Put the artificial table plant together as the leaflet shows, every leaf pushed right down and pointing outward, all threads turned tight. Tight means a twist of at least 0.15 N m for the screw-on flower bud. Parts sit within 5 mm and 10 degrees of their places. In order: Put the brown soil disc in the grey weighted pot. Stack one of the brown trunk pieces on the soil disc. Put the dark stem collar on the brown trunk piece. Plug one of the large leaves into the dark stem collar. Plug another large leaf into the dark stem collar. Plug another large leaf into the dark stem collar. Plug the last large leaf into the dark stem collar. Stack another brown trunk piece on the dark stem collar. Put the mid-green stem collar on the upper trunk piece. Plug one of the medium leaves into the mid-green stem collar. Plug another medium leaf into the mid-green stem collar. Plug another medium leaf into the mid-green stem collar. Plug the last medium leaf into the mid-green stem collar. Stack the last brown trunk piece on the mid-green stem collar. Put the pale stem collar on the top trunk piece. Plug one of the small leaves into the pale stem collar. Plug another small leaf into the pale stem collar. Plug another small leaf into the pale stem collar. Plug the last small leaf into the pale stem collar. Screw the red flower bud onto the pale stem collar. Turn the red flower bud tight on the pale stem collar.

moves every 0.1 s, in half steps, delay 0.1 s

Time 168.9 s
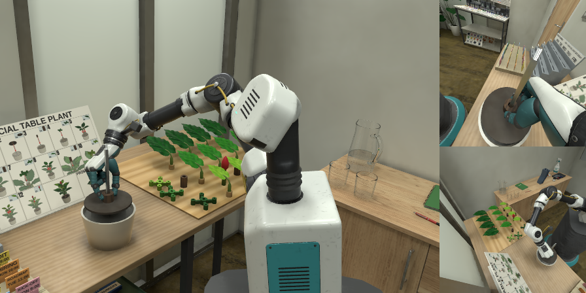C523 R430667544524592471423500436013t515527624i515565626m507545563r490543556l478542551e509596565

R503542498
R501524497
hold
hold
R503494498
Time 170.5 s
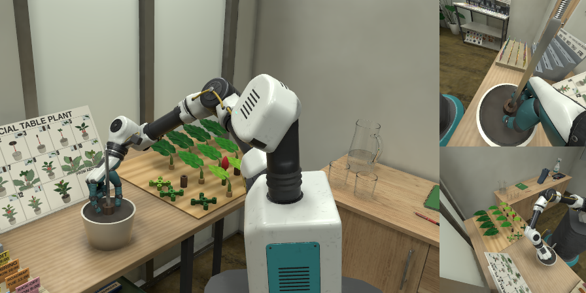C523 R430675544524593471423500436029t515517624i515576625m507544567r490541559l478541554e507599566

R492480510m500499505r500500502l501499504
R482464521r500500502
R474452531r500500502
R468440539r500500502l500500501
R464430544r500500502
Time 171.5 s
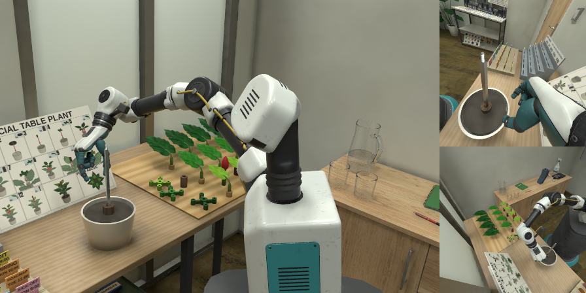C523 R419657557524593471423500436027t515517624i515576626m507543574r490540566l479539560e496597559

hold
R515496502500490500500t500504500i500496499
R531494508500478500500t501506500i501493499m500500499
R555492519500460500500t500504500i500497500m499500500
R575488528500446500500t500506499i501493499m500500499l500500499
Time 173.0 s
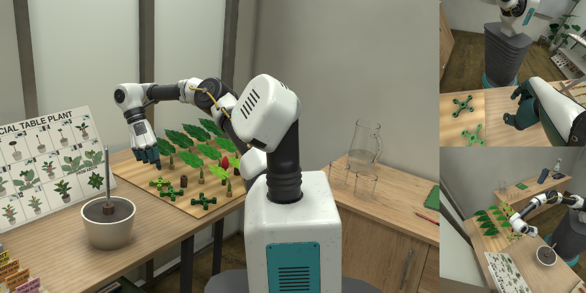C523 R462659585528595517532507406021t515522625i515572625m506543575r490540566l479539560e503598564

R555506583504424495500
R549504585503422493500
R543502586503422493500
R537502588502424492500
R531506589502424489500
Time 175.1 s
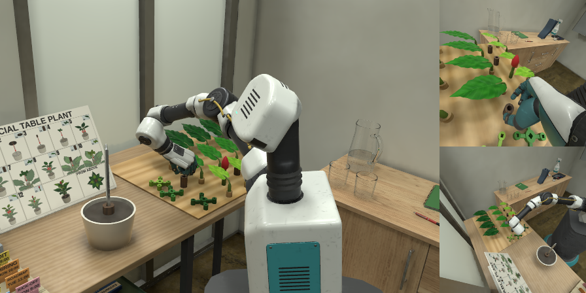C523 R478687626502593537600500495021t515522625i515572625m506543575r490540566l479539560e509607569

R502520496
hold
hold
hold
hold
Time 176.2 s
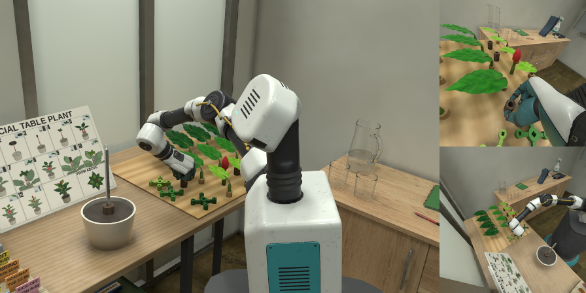C523 R478692625502593537600500495011t515529625i515567626m506543575r490540566l479539560e507609569

Rt500508497i501491497m500500499r500500499l500500499
Rt501517494i502483494m500500497r500500497l501500497
R503494498t502524491i503478491
R503480498t503523492m500500497r500500497l501500497
R502462496t503523492i504478492m500500497r500500497l501500497
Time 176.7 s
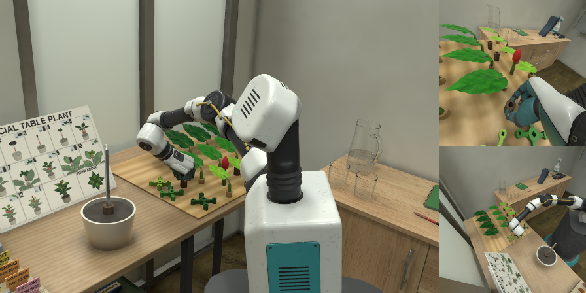C523 R478692625502593537600500495008t514531624i515564625m507544572r490540563l479539558e507609569

R502436496i504479492m500500497r500500497
R502414496m500500497r500500497l500500498
R500386493502506503500
R494372483503512508500t504523492m500500497r500501497l500500498
R480382461504530517500
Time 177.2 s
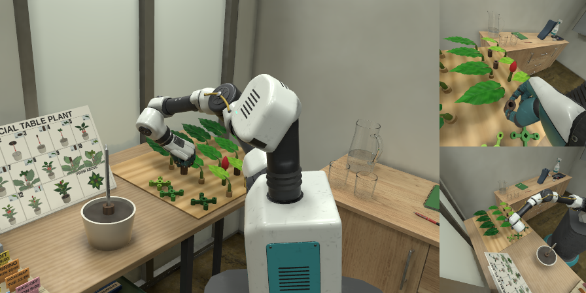C523 R478676625501593537600501494008t514531624i516563625m507544568r490540559l479539554e513603570

R464406440506550527500m500500497l500501498
R453432423506564532500
R451444415503568531500t505523492m500501498r499501499l500501499
R453448411501572528500
R455444408497574525500
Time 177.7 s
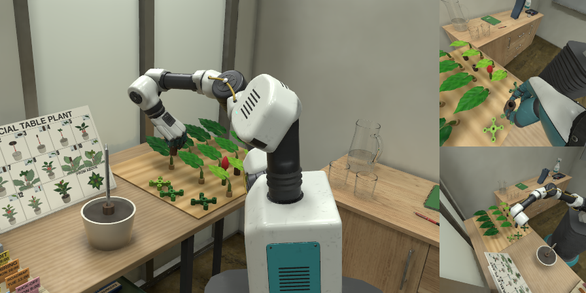C523 R470656614498591541590520462008t514531624i516563625m507544564r491541557l479540552e514593566

R457440402494574520500m500501499r500502499l500501499
R457434399491574515500
R458428396487576509500
R461422394483574504500
R465416392480574498500
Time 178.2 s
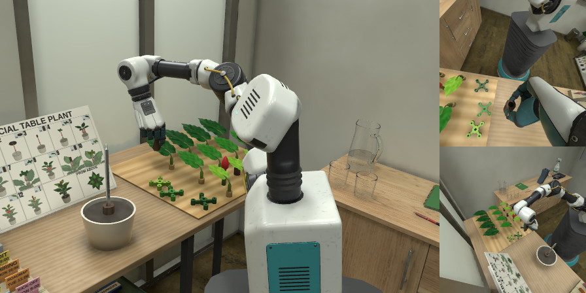C523 R459640589508593535543529414009t515531624i516563625m507545563r490543556l478542551e511587562

R467410393477572493500
R471402395474568488500
R473402398471566485500
R469410406473566484500
R458426415474568486500
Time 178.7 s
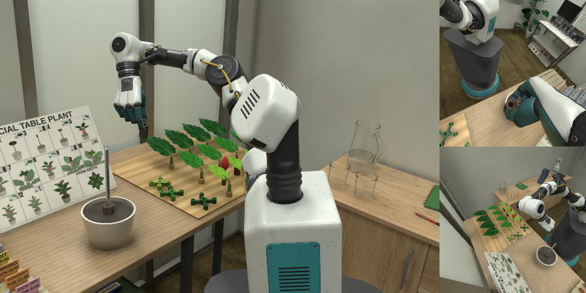C523 R452621565526596511494513401009t515531624i516563625m507546563r490543556l478542551e509581556

R440454432482572490500
R425484448490576495500
R420506461494574499500
R426516469496566500500t505523492
R451528479498544501500
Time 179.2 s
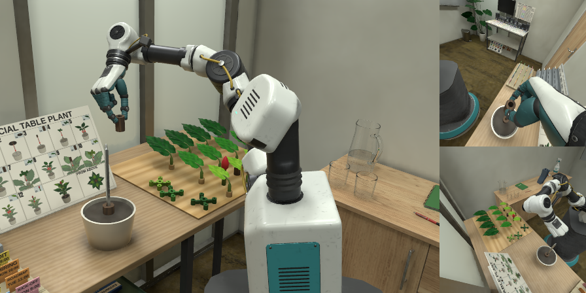C523 R437610547530593477437501423009t515531624i516563625m507546563r490543556l478542551e509577554

R476536489501522502500
R495528496501508502500
hold
hold
hold
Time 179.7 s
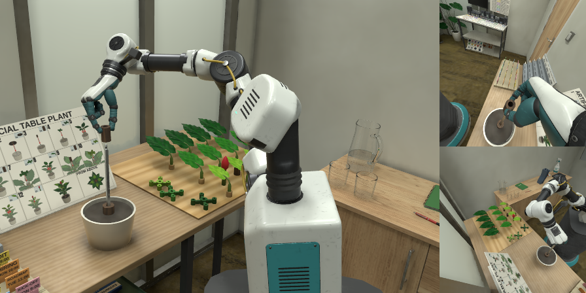C523 R430616544524593471423500437009t517531624i516563625m507546563r490543556l478542551e512578556

R502498496
R501502497501500502500
R501506497502500503500
R501508497
R502506499
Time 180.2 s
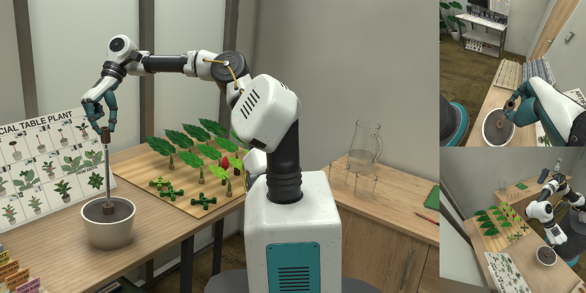C523 R430617544523593472423500437009t517531624i516563625m507546563r490543556l478542551e512579556

R502504499503500501500
R502502496
R502502496
R502504496
R503506498
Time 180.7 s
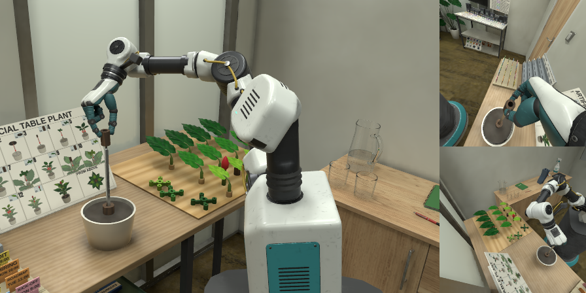C523 R430619544523594473423500437009t517531624i516563625m507546563r490543556l478542551e512579557

R503506498
R503506498
R502506496
R502508496
R502508499
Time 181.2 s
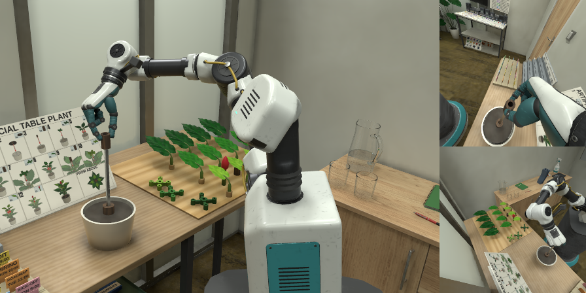C523 R430621544523594473423500437009t517531624i516563625m507546563r490543556l478542551e513580557

R502508499
R503506498
R502504496
hold
hold
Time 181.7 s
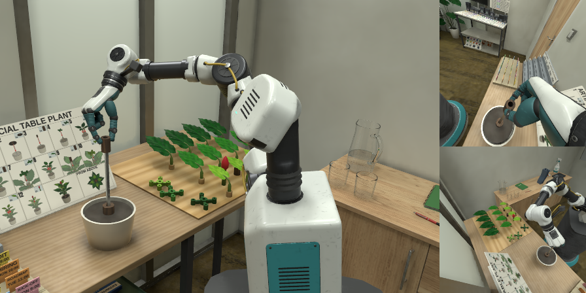C523 R430624545523594473423500437009t517531624i516563625m507546563r490543556l478542551e513581558

hold
R503514498
R503536498
R503558498
R503570498
R502576496
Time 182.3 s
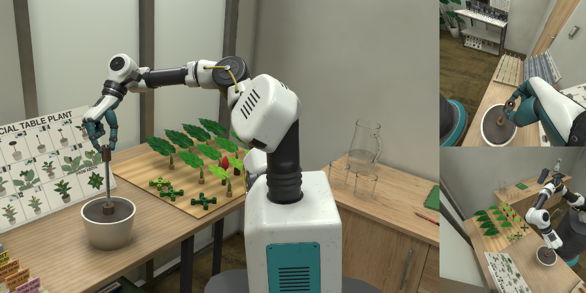C523 R430632545523594473423500437009t517531624i516563625m507546563r490543556l478542551e513583560

R502576496
R501574497
R502574499
R503574498
R503572498
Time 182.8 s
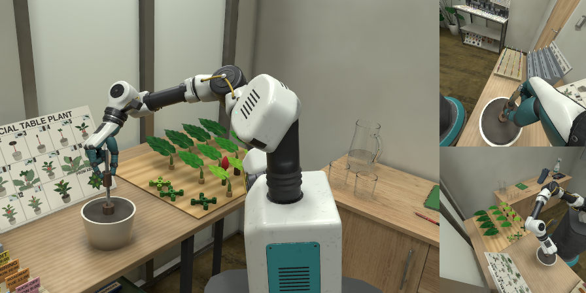C523 R430651545523594473423501437009t517531624i516563625m507546563r490543556l478542551e512590564

R502564496
R502552496
R503530498
hold
hold
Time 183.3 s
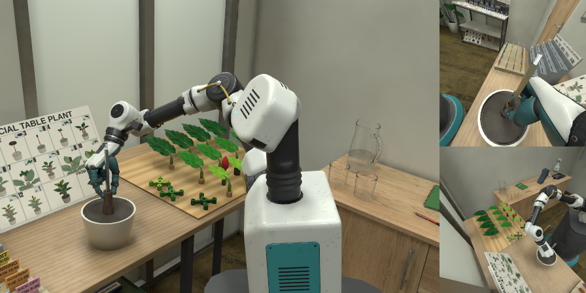C523 R430664544523594473423500437009t517531624i516563625m507546563r490543556l478542551e510595566

hold
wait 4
R501496497t501512497i501489497
Rt500501500i500499500
R502496499t500498500i500502500
Rt500496500i500504500
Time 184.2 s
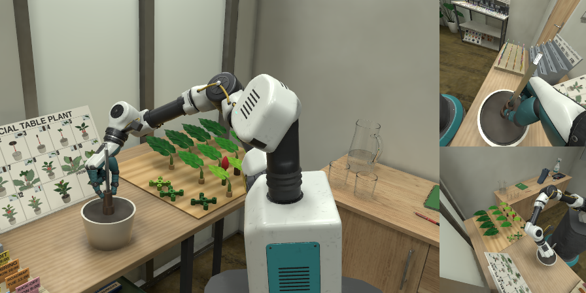C523 R430664544523594473423500437010t517530625i516564626m507546563r490543556l478542551e510595566

Rt500492500i500508500m500499503r500499502l500499501
Rt499492500m500499506r500496504l501498505
Rt499495500i499503500r500499505l500499504
Rm500500506r500499503l500499503
Rt499500500m500499505r500501504l501499504
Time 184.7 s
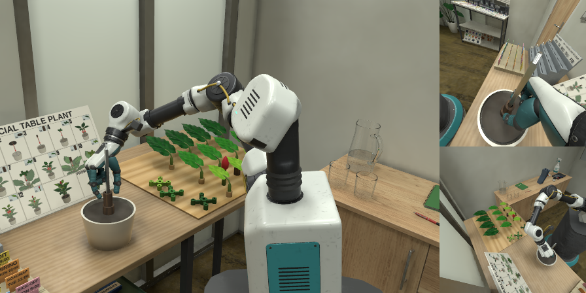C523 R430664545523594473423500437022t516521625i516573626m507544568r490540560l478540554e510595566

Rm500499505l501499504
R498490501m500500502r500501503
R492478510m500500501r500500502
R482462521l500500501
R474450531r500499501
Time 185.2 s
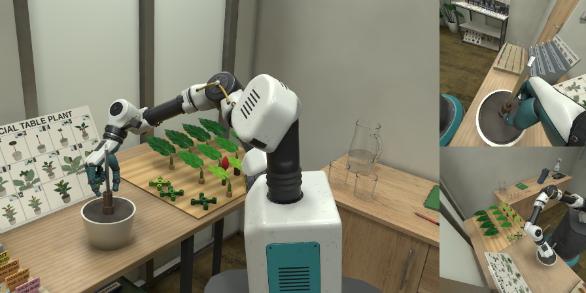C523 R429662546523594473422500437022t515521625i515572626m507544574r490541565l479539559e510595565

R468440539r500499501
R464434544
R466436543
R473448532
R484466520
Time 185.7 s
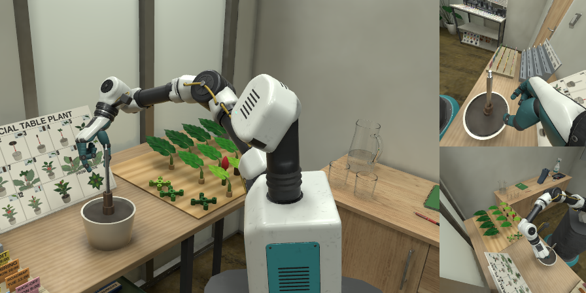C523 R420648556522594473423500437022t515521625i515572626m507543574r490540566l479539560e501592560

R494482506
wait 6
R503498498
hold
hold
R503496498
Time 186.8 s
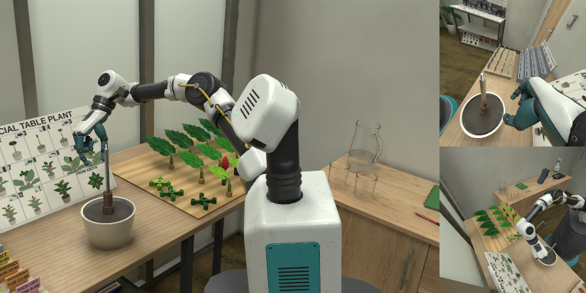C523 R419646558523594473423500437022t515521625i515572626m507543574r490540566l479539560e497593558

hold
B500500499
B504502490
B511505473
B518508456
B523510444
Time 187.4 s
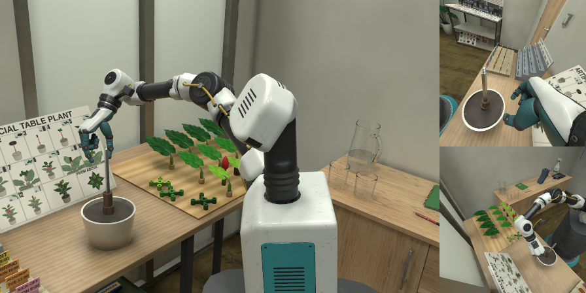C523 R422646564521594472419500441022t515521625i515572626m507543574r490540566l479539560e499593559

B525510439
B523510443
R506496498 B519508452
B512505468
B505502487
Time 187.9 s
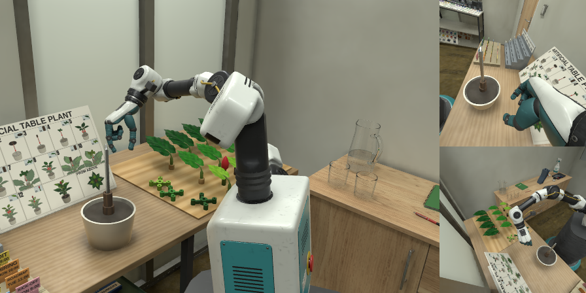C523 R435646582515594468409501458022t515521625i515572626m507543574r490540566l479539560e510593563

hold
hold
hold
hold
hold
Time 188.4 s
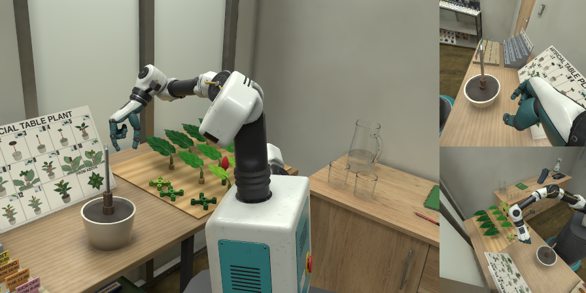C523 R436646583515594468409500459022t515521625i515572626m507543574r490540566l479539560e512593563

hold
hold
R519500500500496500500
R538506504500488500500
R567514512500480500500
R590520519500472500500
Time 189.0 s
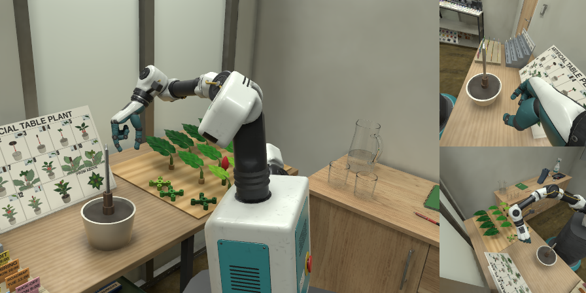C523 R439647584516594468410500456022t515521625i515572626m507543574r490540566l479539560e513593564

R613526525497466499500
R627530528497462499500
R635532530499462498500
R638532531499460498500
R637534529499462498500
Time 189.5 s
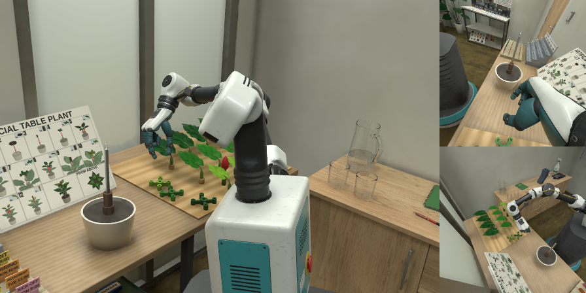C523 R465654591524593473425500433022t515521625i515572626m507543574r490540566l479539560e526600569

R631542528499464498500
R609564523501470497500
R581584515500478496500
R548590508500486496500
R522584500
